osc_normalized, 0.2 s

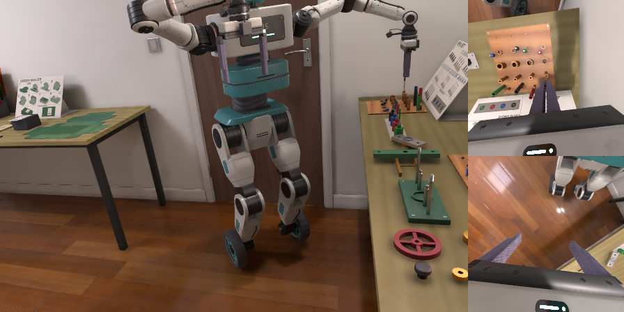R 388 -209 1076, 0 0 -100, 0 100 0, 128. L 193 747 878, 0 0 -100, -76 64 0, 4. Base. Camera 1389 -687 1264, -86 34 -39, 42 90 -13

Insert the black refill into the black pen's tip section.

[0.000, 0.000, 0.000, 0.000, 0.000, 0.000, -1.00, 0.013, -0.023, 0.280, 0.000, 0.000, 0.000, 0.99, 0.000, 0.000, 0.000]
